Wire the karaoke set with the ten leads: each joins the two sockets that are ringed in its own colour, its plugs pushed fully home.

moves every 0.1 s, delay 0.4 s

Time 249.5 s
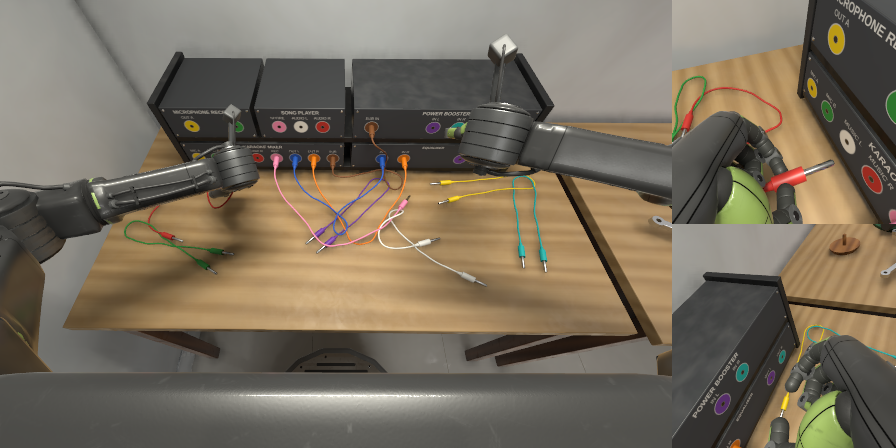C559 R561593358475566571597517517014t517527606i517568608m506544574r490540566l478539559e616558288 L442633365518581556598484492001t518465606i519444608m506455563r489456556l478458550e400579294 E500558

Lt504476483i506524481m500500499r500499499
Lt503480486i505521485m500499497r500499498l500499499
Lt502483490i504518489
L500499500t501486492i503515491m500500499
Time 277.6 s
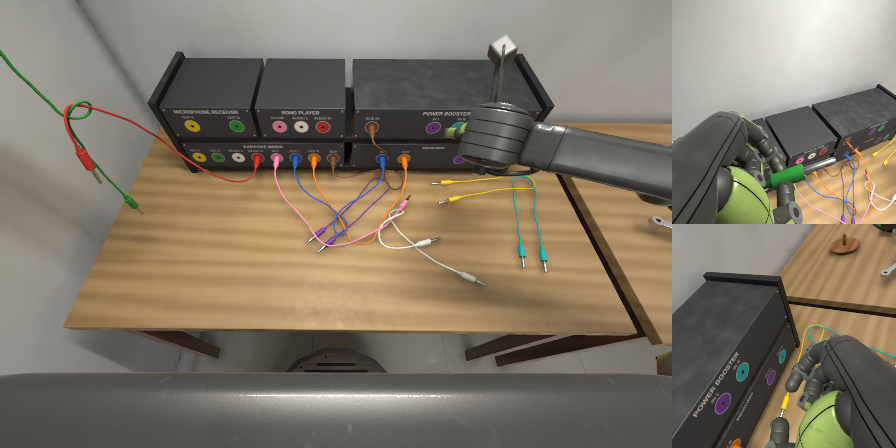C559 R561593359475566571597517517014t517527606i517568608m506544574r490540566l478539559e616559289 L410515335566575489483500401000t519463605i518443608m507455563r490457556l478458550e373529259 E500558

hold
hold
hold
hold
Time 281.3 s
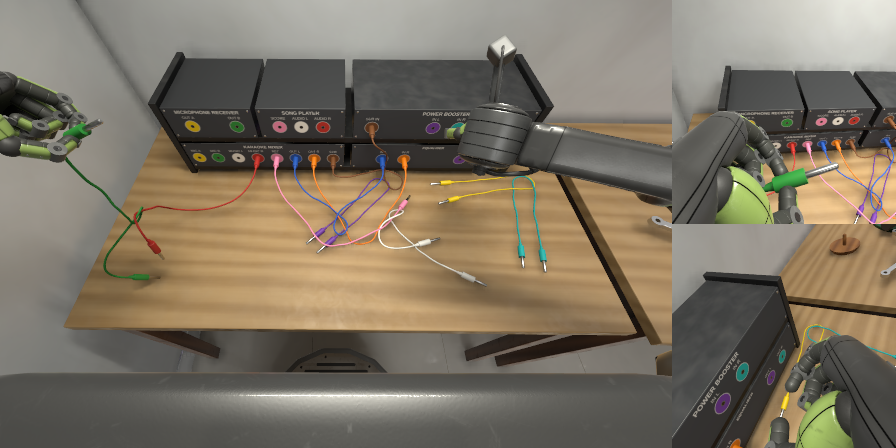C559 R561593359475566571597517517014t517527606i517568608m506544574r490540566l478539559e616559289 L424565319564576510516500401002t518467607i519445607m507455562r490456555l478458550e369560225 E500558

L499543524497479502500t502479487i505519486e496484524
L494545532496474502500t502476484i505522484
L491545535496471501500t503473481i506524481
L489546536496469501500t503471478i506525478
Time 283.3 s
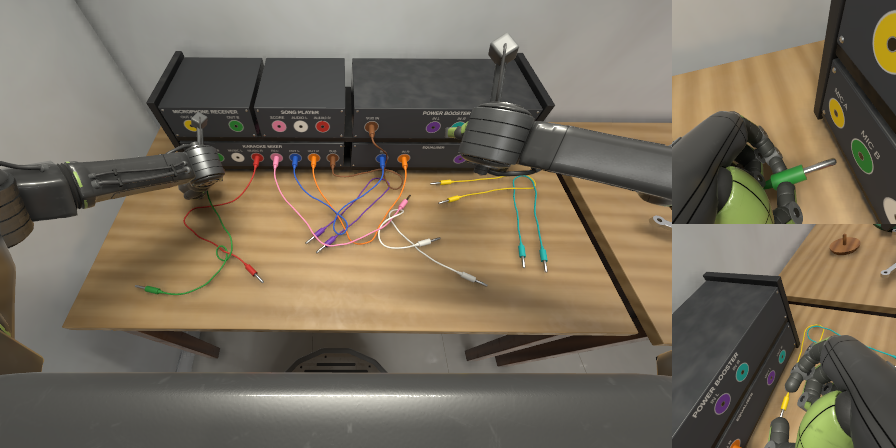C559 R561592358475566571597517517014t517527606i517568608m506544574r490540566l478539559e616558288 L419647373516585550598482499000t519464605i519443607m507455562r490456555l478458550e395568295 E500558

L499499499
L498499499r500500501l501501501
hold
hold
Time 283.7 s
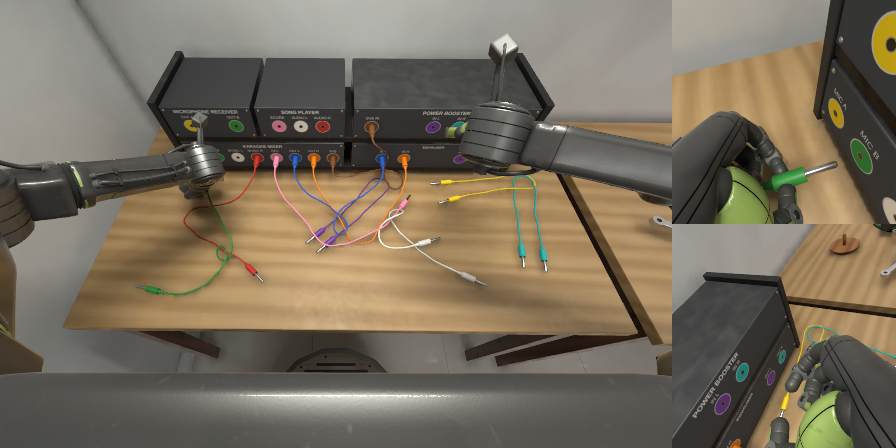C559 R561592358475566571597517517014t517527606i517568608m506544574r490540566l478539559e616558288 L419647373516585550598482499002t519466606i519444608m507454561r490456554l478457549e396568295 E500558

hold
L501498501496499500500
L502497504491498500500
L502496508488497500500
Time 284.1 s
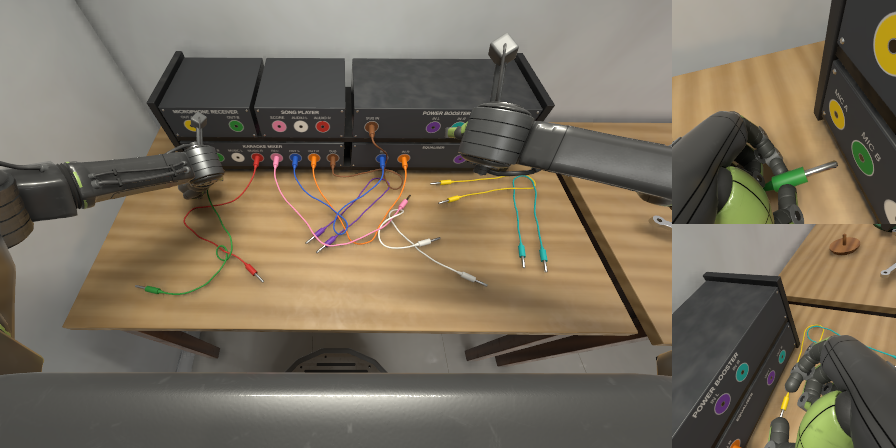C559 R561593358475566571597517517014t517527606i517568608m506544574r490540566l478539559e616558288 L419647373516585550598482499001t519466606i519445608m507455562r490456555l478458550e395568295 E500558

L502497509487496500500
L503497508490497500500
L502497505494499500500
hold
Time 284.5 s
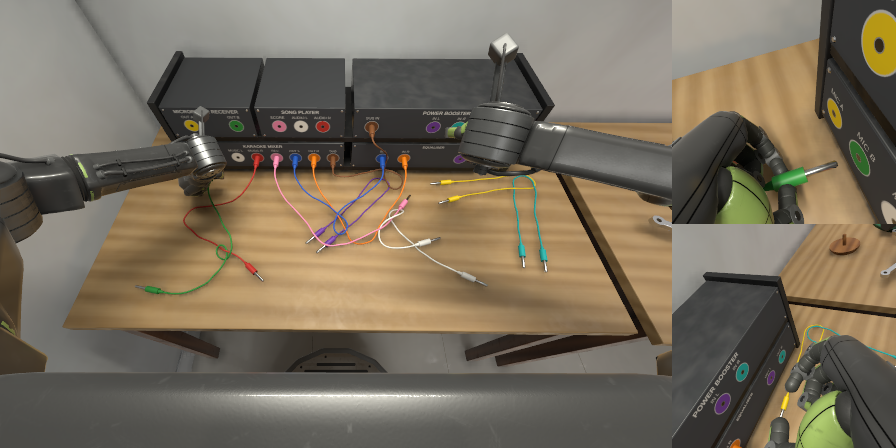C559 R561592358475566571597517517014t517527606i517568608m506544574r490540566l478539559e616559289 L419647374515589543598483503001t519466606i519445608m507455562r490456555l478458550e398567297 E500558

hold
L499499499
hold
hold
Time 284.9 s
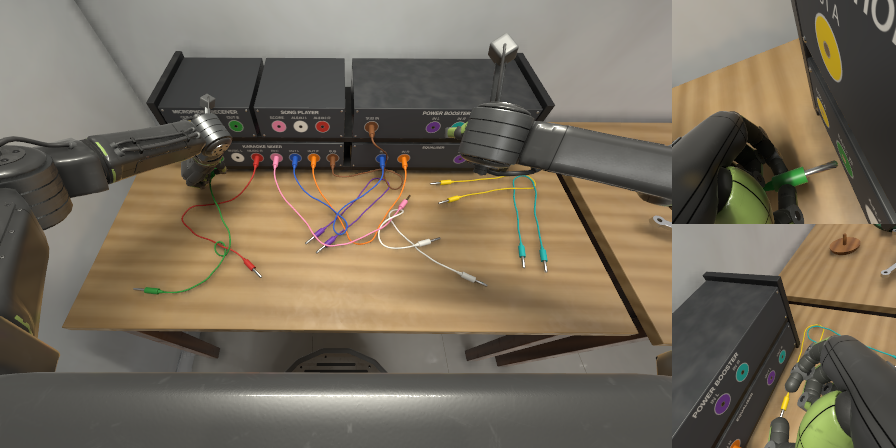C559 R561593358475566571597518517014t517527606i517568608m506544574r490540566l478539559e616558288 L420647377513594531598483508001t519466606i519445608m507455562r490456555l478458550e404567301 E500558

L500499501
L500499502500499500500
L500499504
L500499507
L500499508
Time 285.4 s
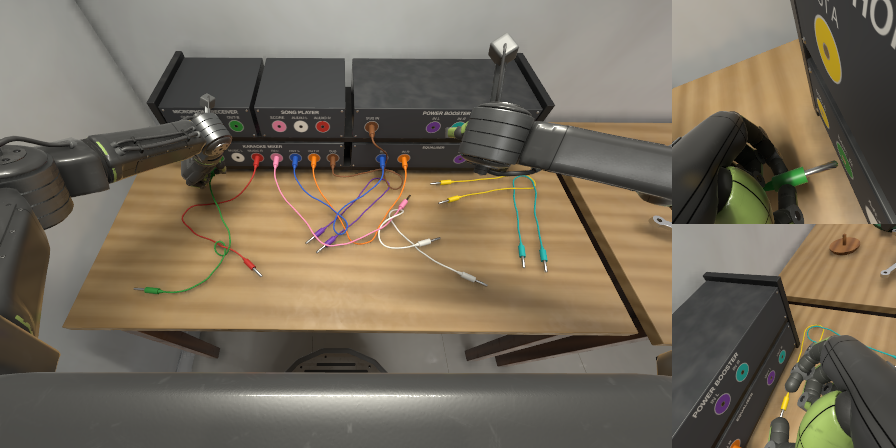C559 R561592358475566571597517517014t517527606i517568608m506544574r490540566l478539559e616558288 L420647377513594531598483508001t519466606i519445608m507455562r490456555l478458550e405567302 E500558

L501499508501500500500
L501498509503500501500
L501498510505499501500
L501498512507499500500t502481489i504519488m500500501
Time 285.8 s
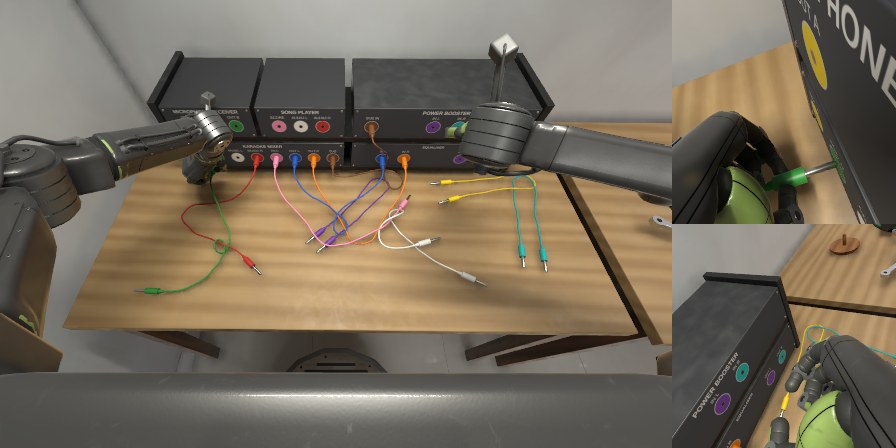C559 R561592358475566571597517517014t517527606i517568608m506544574r490540566l478539559e616558288 L420647379513594531598483509001t519466606i519445608m507455562r490456555l478458550e407568303 E500558

L502499512508499499500t503478486i505521485
L502498510508499500500t505476484i506524482
L501497508506499500500t507474482i507526479
Lt508472480i507528476
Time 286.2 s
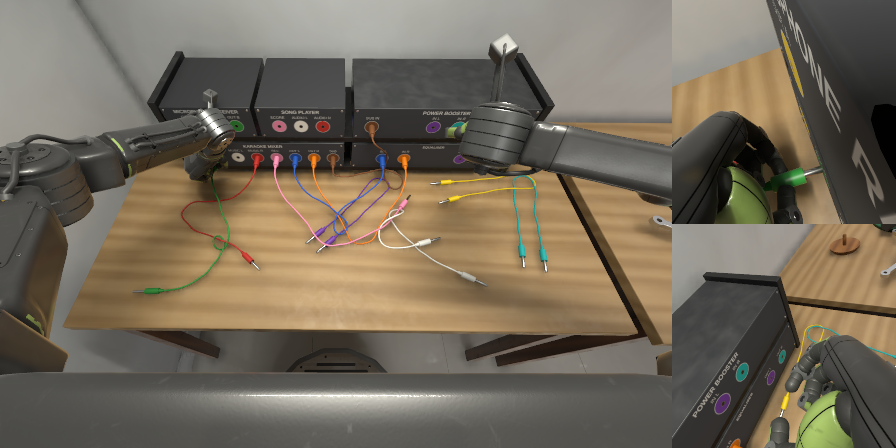C559 R561592358475566571597517517014t517527606i517568608m506544574r490540566l478539559e616559289 L420647384512593535598484509001t518466606i519444608m507455562r490456555l478458550e410569305 E500558

Lt508471478i508529474
hold
L501497507501501500500t508472479
hold
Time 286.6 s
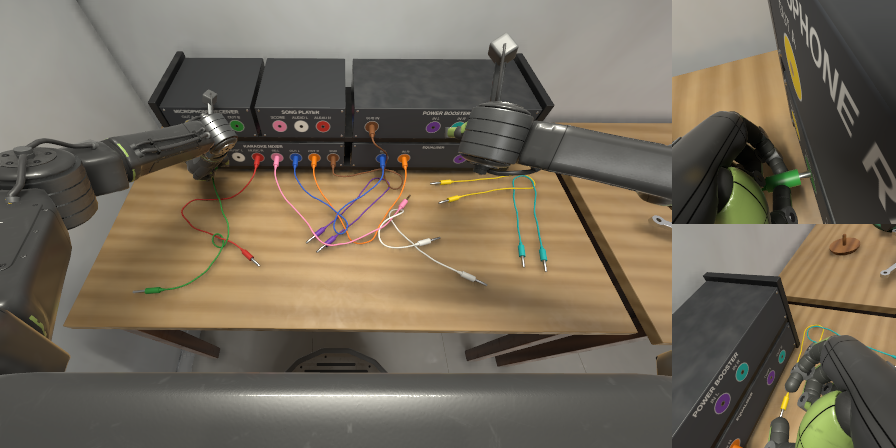C558 R561592359475566571597517517014t517527606i517568608m506544574r490540566l478539559e616559289 L420647387512590543598483510000t515465605i519444608m507455563r490456555l478458550e410570305 E500558

hold
L501496508
L501496510
L501496513e510497505
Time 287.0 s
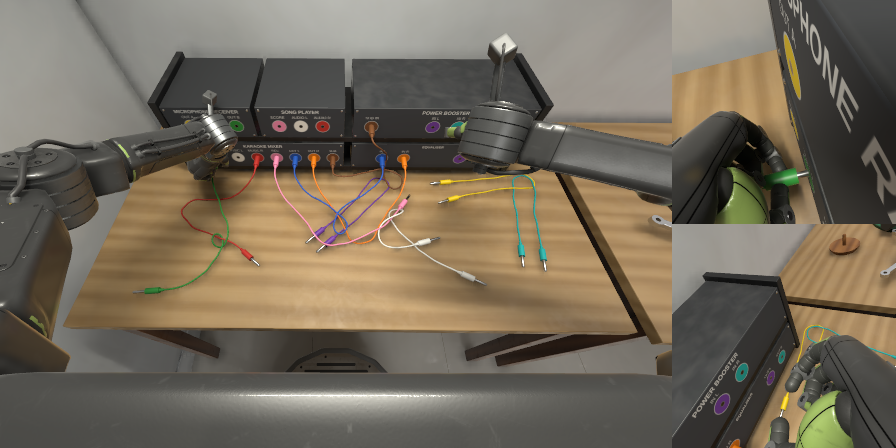C558 R561592359475566571597517517014t517527606i517568608m506544574r490540566l478539559e616559289 L420647387511589544598483510000t513463604i518443607m507455563r490456555l478458550e410570305 E500558

L500496515
L500496514t510475482i508531475
L500497512
hold
hold
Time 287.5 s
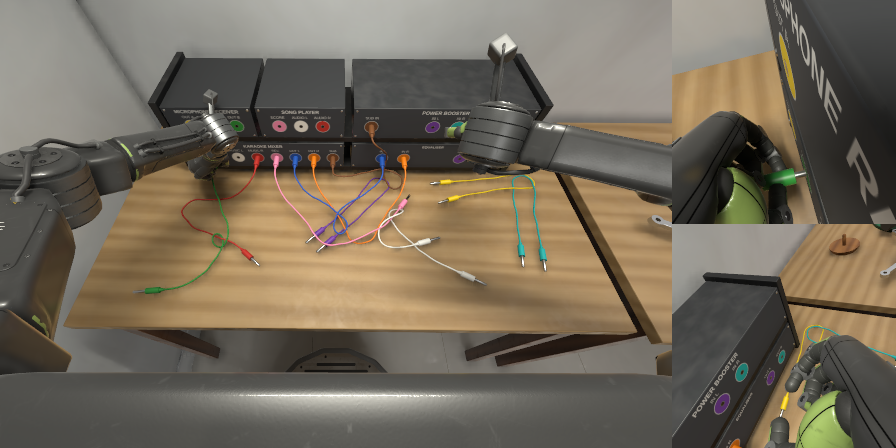C558 R561592359475566571597517517014t517527606i517568608m506544574r490540566l478539559e616559290 L420647388511589544598483510000t512462603i518442607m507455563r490456555l478458550e411570306 E500558

L501497511501501503500
L502497511501501507500
L502497512501502508500
L503497509500501505500
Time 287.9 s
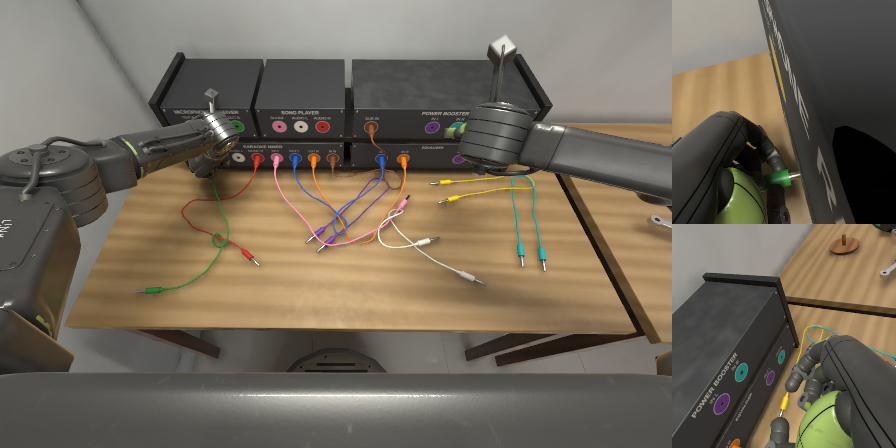C558 R561593359475566571597517517014t517527606i517568608m506544574r490540566l478539559e616559290 L420648390511589544598483510000t510462603i518442607m507455562r490456555l478458550e413571307 E500558

L503496507500501494500
L502496507501501484500
L501495505501502480500
L501496506501502483500
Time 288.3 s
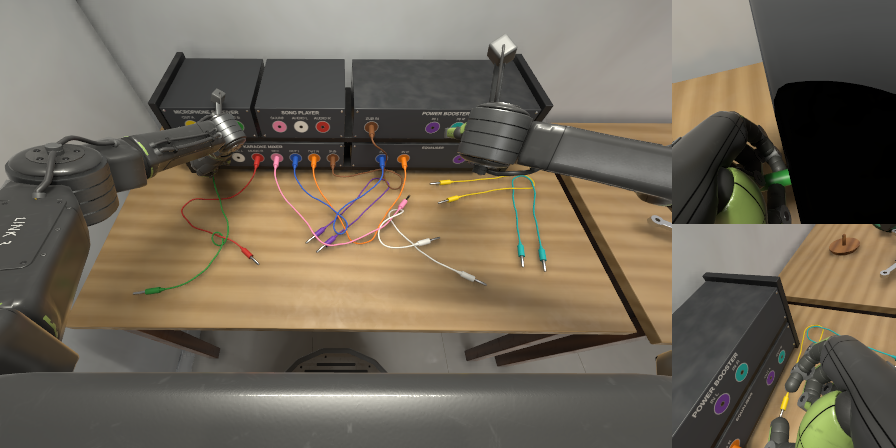C558 R561593359475566571597517517014t517527606i517568608m506544574r490540566l478539559e616559289 L420647391504589544599491510000t511462603i518442608m507455562r490456555l478458550e416571308 E500558

L501496506501501495500
L502496506501501506500
L503496506501501511500e515497509
L503496506501501511500
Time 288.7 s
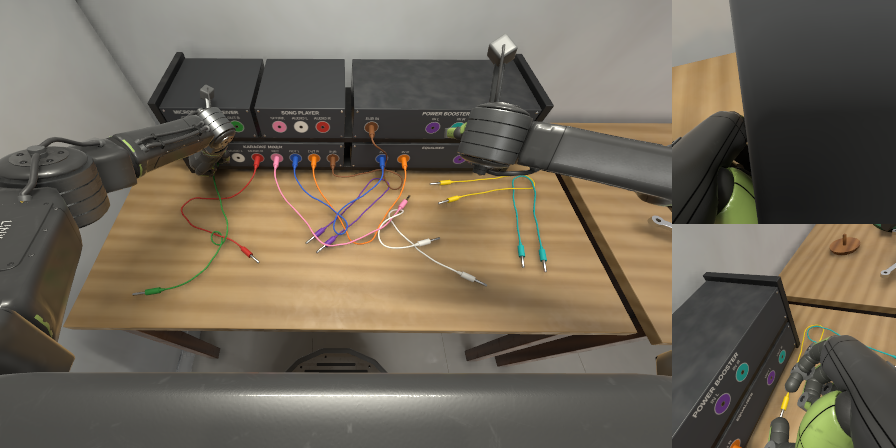C558 R561593359475566571597517517014t517527606i517568608m506544574r490540566l478539559e616559289 L420647391519588544596474510000t511462603i518442608m507455562r490456555l478458550e412571305 E500558

hold
L502496506501501502500
hold
hold
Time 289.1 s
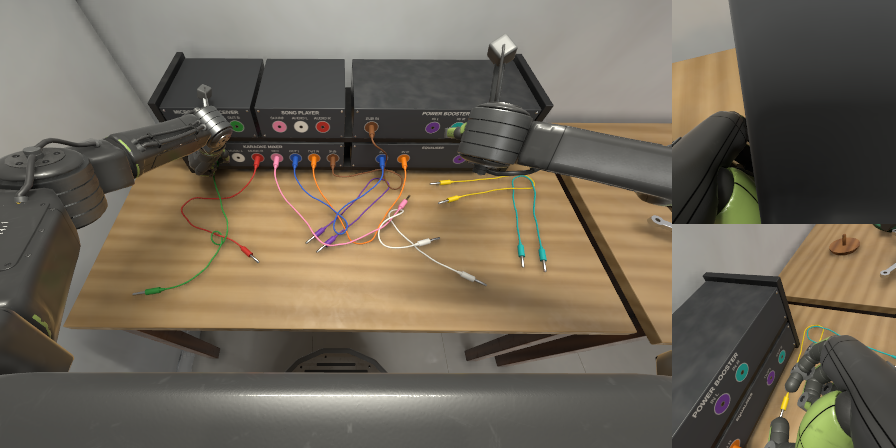C558 R561593359475566571597517517014t517527606i517568608m506544574r490540566l478539559e616559289 L420647391519588544596475510000t511462603i518442608m507455563r490456555l478458550e413571306 E500558

L501496505t510477485i507529478m500500501r500501501l500500501
L501497503500501500500t508490495i504516490m500501505r500501502l501502502
L501498502500500500500t506506502i500498498m500501508r500504506l501503505
L500498500t505511503i499491499m500501509r500502509l501502508
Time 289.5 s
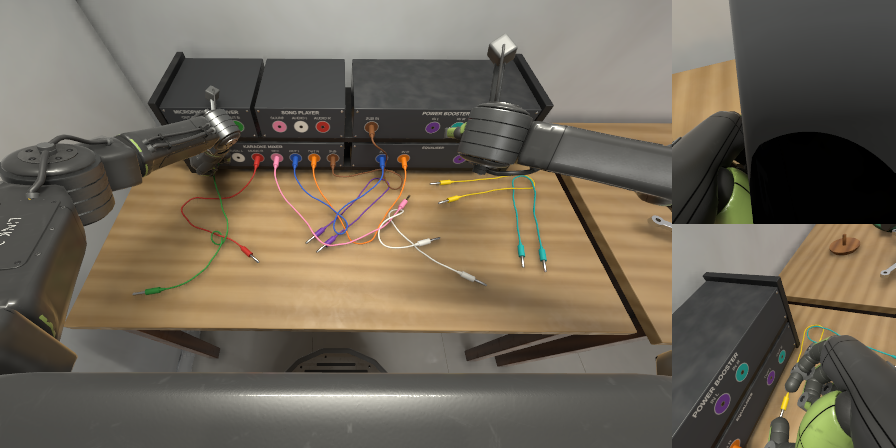C558 R561593359475566571597517517014t517527606i517568608m506544574r490540566l478539559e616559289 L420647391511589544598482510000t511461603i518442608m507455563r490456555l478458550e415571307 E500558

L500499499t505513503i499489499m500501508
L501501497500500500500t503511503i499490500m499500507r500500505l500500504
Li499497501m499500506
Lt504505502i500501501m499499506
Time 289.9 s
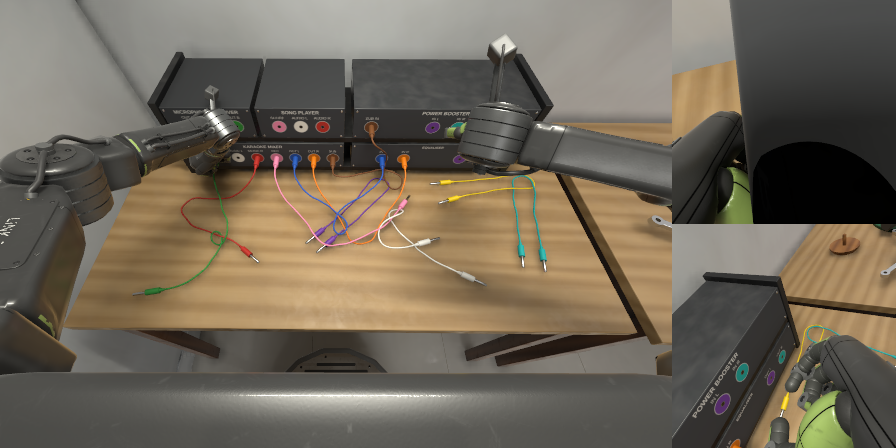C559 R561593359475566571597517517014t517527606i517568608m506544574r490540566l478539559e616559289 L420647391511589544598483511002t515465604i518441608m507456567r490459559l479461554e414571307 E500558

L500502498m500499506
L500502498501500500500m500498506
L499501495502502500500
L498499492503504500500t503501501
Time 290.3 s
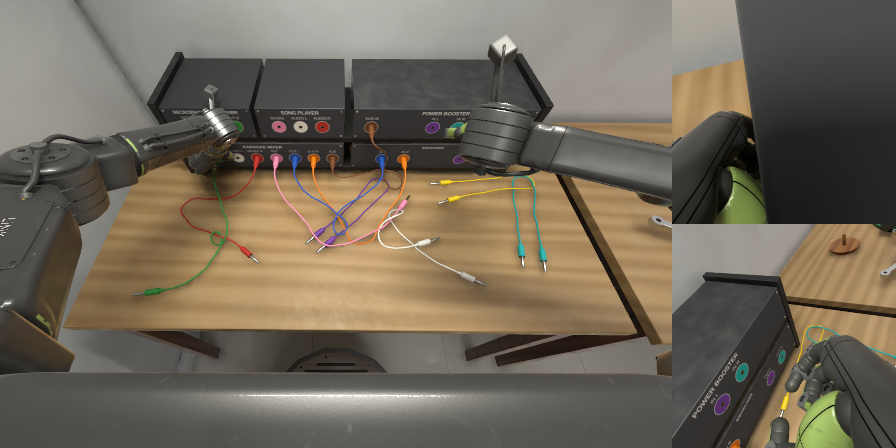C559 R561593358475566571597518517014t517527606i517568608m506544574r490540566l478539559e616559289 L420646390511589544598483510016t516475607i517431608m506457572r490460566l478461559e413570306 E500558

L497498490504504501500t501499500
L497496489505505501500t498497499
L498494491504504500500t498497499m500500499
L499495493502503500500t498497499m500500498
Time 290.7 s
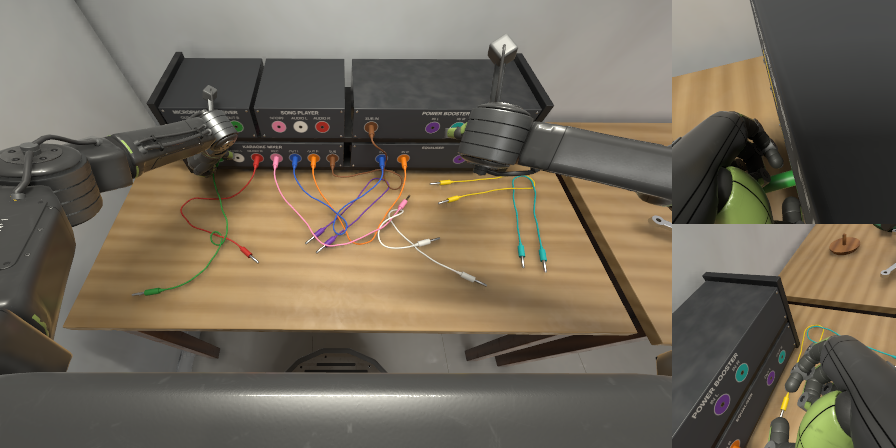C559 R561593358475566571597518517014t517527606i517568608m506544574r490540566l478539559e616559289 L420646389512588546598483508018t519478607i517432608m506457576r490460566l478461559e411570305 E500558

hold
Lm500500498
Lm500501498
hold
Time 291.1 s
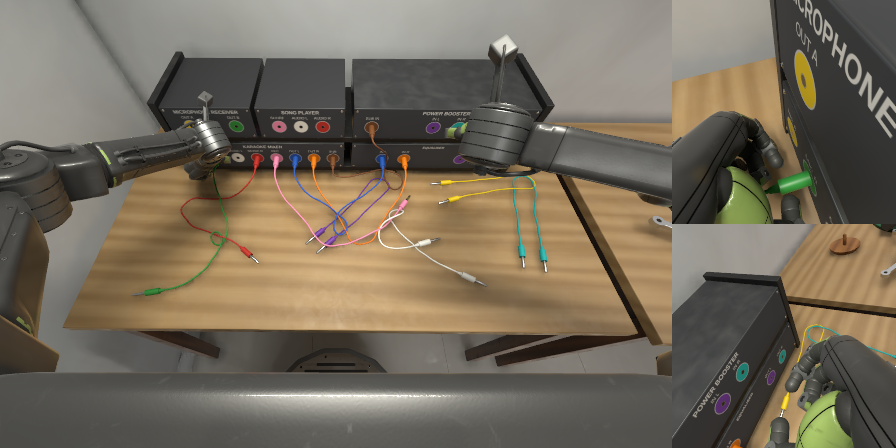C559 R561593358475566571597517517014t517527606i517568608m506544574r490540566l478539559e616559288 L419645386514586550599483501016t518475607i517432608m506456578r490460566l478461559e404568301 E500558

hold
L500500500
L500501501
L501503503
L501504504
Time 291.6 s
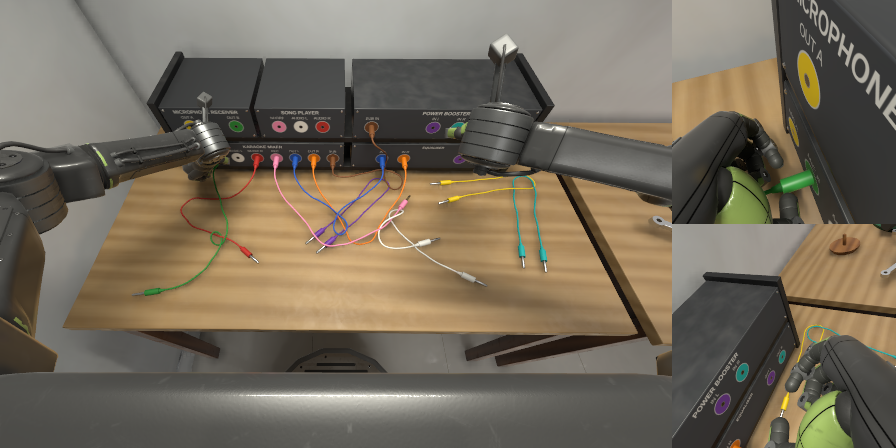C559 R561593358475566571597517517014t517527606i517568608m506544574r490540566l478539559e616559288 L419644385515586550599483500014t517473606i517432608m506457575r490460566l478461559e403568300 E500558

L501504503
L501502501
L500500500
hold
